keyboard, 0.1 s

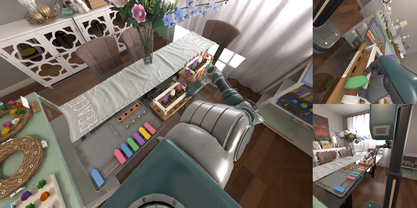R 237 654 449, -25 94 23, -74 -3 -68, 18, tips 15 24 124, 15 69 126, 6 44 65, -10 43 58, -21 41 53. Base. Head -46 60. Camera 755, 0 87 49, 100 0 0

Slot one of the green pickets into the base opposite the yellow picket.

> f1 x15
